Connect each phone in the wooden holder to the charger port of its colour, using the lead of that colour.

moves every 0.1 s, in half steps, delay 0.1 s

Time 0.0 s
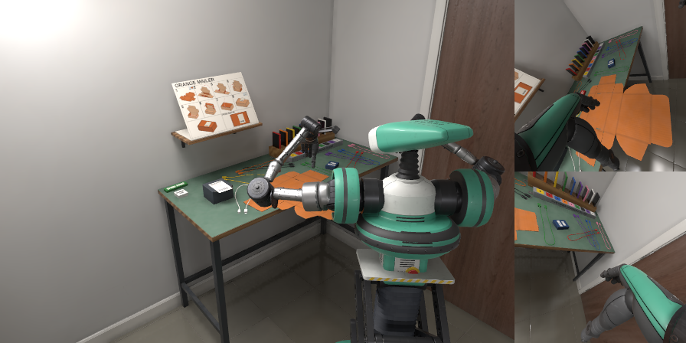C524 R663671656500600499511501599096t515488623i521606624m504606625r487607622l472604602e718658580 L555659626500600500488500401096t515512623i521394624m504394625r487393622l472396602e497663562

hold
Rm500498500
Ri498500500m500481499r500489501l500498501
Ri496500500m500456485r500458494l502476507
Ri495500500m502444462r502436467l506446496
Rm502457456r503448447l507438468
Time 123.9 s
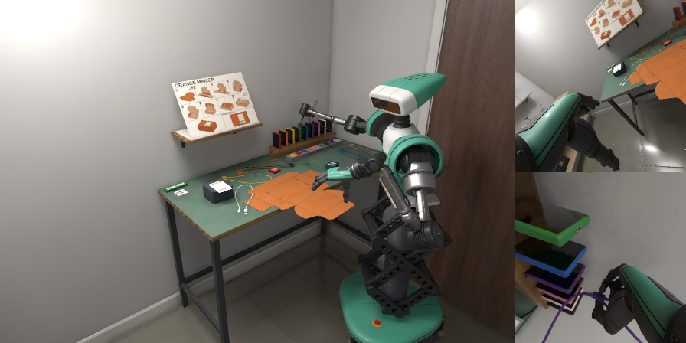C524 R582675848574541553441501581001t518536606i519560608m506545563r490543556l478542551e625661749 L560658548477596515582527449096t515512623i521394624m504394625r487393622l472396602e636686515

R493514510
R496506505t500507497i501493497
R497502500t500504498i500496498
hold
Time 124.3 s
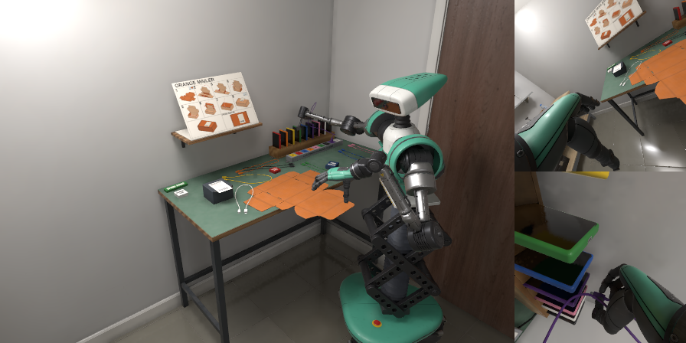C524 R581678850573540555440500580001t518536607i519560608m506545563r490543556l478542551e623661748 L560658548477596515582527449096t515512623i521394624m504394625r487393622l472396602e636686515

Rm500500501
hold
hold
R506482495
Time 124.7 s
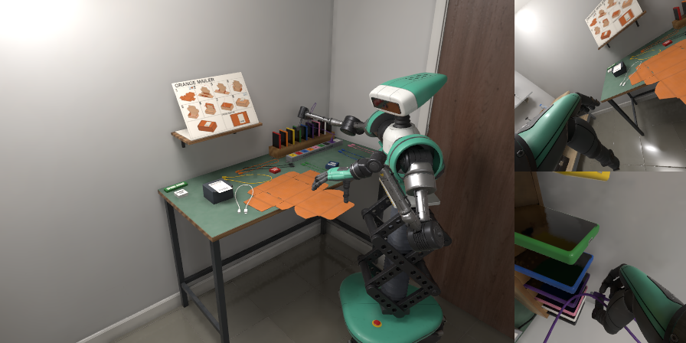C524 R581678850573540555440500580001t518536607i518560608m506545564r490543556l478542551e623661749 L560658548477596515582527449096t515512623i521394624m504394625r487393622l472396602e636686515

R512466487499500502500
R519460474495500506500
R525468466489502514500
R528490456484504525500t500505497i501495497
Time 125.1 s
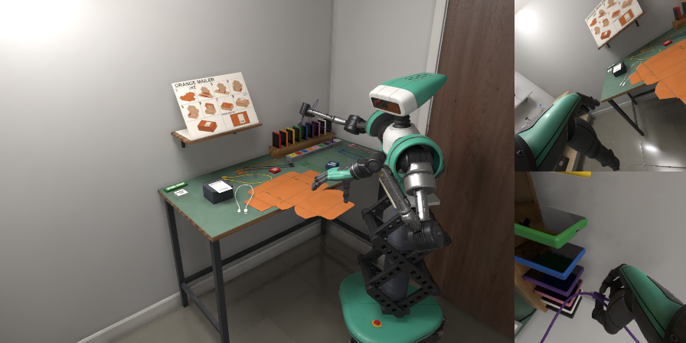C524 R584672845571546554440499580001t518536607i518560608m506545564r490543556l478542551e632660752 L560658548477596515581527449096t515512623i521394624m504394625r487393622l472396602e636686515

R528512449476504535500t500507496i501493496e567512511
R528526443472502541500m500500499e561538498
R533534442468504546500t501509495i502492495e551564486
R539538442467506548500t501510495i502491495
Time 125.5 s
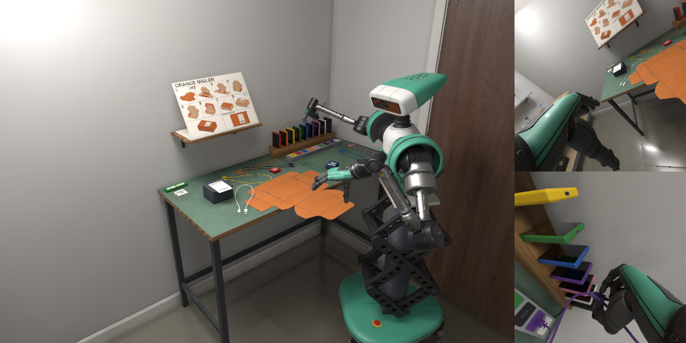C524 R589677833554573542441497581001t518536606i518560608m506545563r490543556l478542551e646667752 L560658548477596515582527449096t515512623i521394624m504394625r487393622l472396602e636686515

R542542441466506549500
R542542441466506549500
R542546441466506549500e526576452
R542548441466506549500e524570448
